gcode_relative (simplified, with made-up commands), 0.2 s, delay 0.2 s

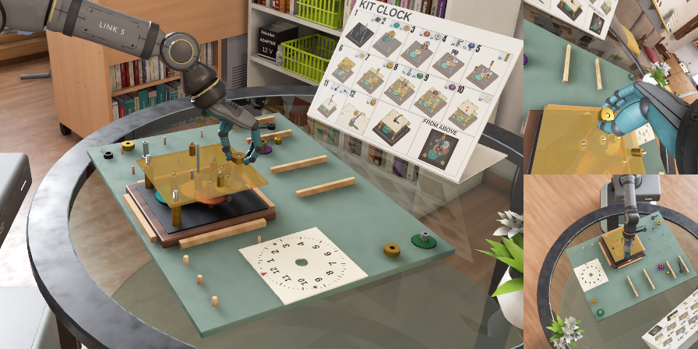R 614 -33 97, -1 1 -100, 96 -26 -1, 18, tips 11 22 104, 21 52 106, 5 54 106. Base. Camera 574 -1083 649, 7 87 -49, 100 -6 3

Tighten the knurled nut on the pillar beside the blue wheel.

G91 G1 X0.4 Y-0.1 Z0.4 A-0.1 B-0.2 C-20.3 S3.1
